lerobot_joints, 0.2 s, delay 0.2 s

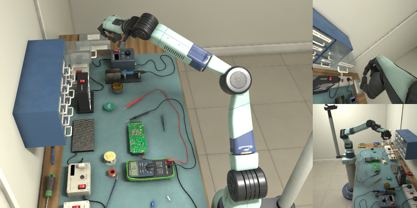R joints -94 -46 -95 53 -70 49 7, 495 -570 451, 25 -42 -87, 75 -48 45, 0, tips 18 36 106, 20 53 109, 7 45 64, -11 43 56, -22 41 52. Camera 446 715 1372, -9 -69 -72, -99 11 2
{"j1.pos": -93.5, "j2.pos": -46.3, "j3.pos": -95.0, "j4.pos": 52.7, "j5.pos": -69.9, "j6.pos": 49.3, "j7.pos": 6.8, "grip.pos": 0, "thumb_x.pos": 17.7, "thumb_y.pos": 36.0, "thumb_z.pos": 105.7, "index_x.pos": 19.7, "index_y.pos": 53.4, "index_z.pos": 109.0, "middle_x.pos": 6.8, "middle_y.pos": 45.0, "middle_z.pos": 64.0, "ring_x.pos": -10.5, "ring_y.pos": 42.8, "ring_z.pos": 56.5, "little_x.pos": -21.9, "little_y.pos": 41.4, "little_z.pos": 51.7}

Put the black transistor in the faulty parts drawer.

{"j1.pos": -116.7, "j2.pos": -51.5, "j3.pos": -100.6, "j4.pos": 27.2, "j5.pos": -74.1, "j6.pos": 54.3, "j7.pos": -1.8, "grip.pos": 0, "thumb_x.pos": 17.9, "thumb_y.pos": 39.9, "thumb_z.pos": 103.9, "index_x.pos": 20.0, "index_y.pos": 49.2, "index_z.pos": 106.5, "middle_x.pos": 6.8, "middle_y.pos": 45.0, "middle_z.pos": 63.9, "ring_x.pos": -10.3, "ring_y.pos": 42.6, "ring_z.pos": 56.5, "little_x.pos": -21.3, "little_y.pos": 40.6, "little_z.pos": 51.9}
